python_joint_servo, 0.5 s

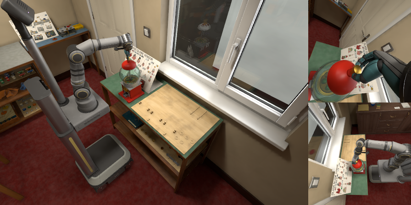R joints 22 2 7 93 34 72 -73, 459 -2 1185, -1 -1 -100, 63 78 -2, 21, tips 12 23 104, 20 57 105, 5 57 105. Torso joints 588. Base. Camera -182 -959 1920, 47 49 -74, 73 -69 0
arm.servo_j([0.382, 0.041, 0.128, 1.622, 0.596, 1.251, -1.270])
arm.gripper.move(0.021)
arm.move_thumb(0.012, 0.023, 0.104)
arm.move_index(0.020, 0.057, 0.105)
arm.move_middle(0.005, 0.057, 0.105)
torso.move(0.588)
base.move(0.000, 0.000, 0.000)

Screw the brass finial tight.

arm.servo_j([0.587, -0.227, 0.575, 1.862, -0.145, 0.878, 0.461])
arm.gripper.move(0.006)
arm.move_thumb(0.014, 0.036, 0.100)
arm.move_index(0.019, 0.050, 0.104)
arm.move_middle(0.005, 0.049, 0.102)
